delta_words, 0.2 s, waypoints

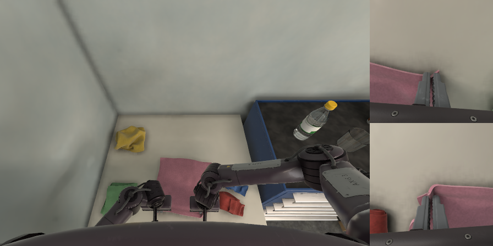R 75 821 124, 0 100 -8, -100 0 1, 4. L -108 821 127, 0 100 -9, -100 0 0, 4. Base. Head 0 54. Camera 1642, 0 81 58, 100 0 0

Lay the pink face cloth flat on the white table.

R right 6 down 2 away 1 tipnear 1 tipright 1 open 13 L left 6 down 2 ccw 1 tipleft 1 open 10 B500500500 E502499
